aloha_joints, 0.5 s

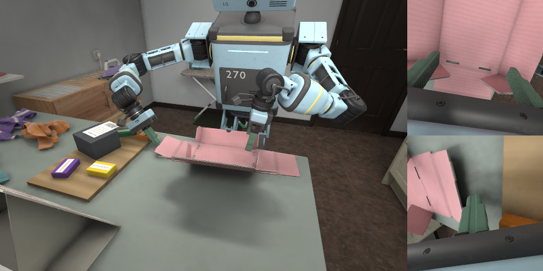R joints 85 64 -77 94 110 -62 13, 492 -294 873, 4 57 -82, 13 -82 -56, 0. L joints 82 25 -59 105 69 -102 -16, 467 71 935, 2 -18 -98, -100 -9 0, 104. Torso joints 444. Base. Camera 1114 113 1305, -83 -27 -49, -31 95 -1
[1.430, 0.430, -1.026, 1.834, 1.205, -1.780, -0.279, 0.94, 1.489, 1.113, -1.345, 1.643, 1.913, -1.088, 0.220, 0.00, 0.444, 0.000, 0.000, 0.000]

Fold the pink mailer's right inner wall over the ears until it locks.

[1.562, 0.509, -1.129, 1.874, 1.325, -1.804, -0.219, 0.96, 1.488, 1.112, -1.347, 1.641, 1.913, -1.087, 0.220, 0.00, 0.443, 0.000, 0.000, 0.000]
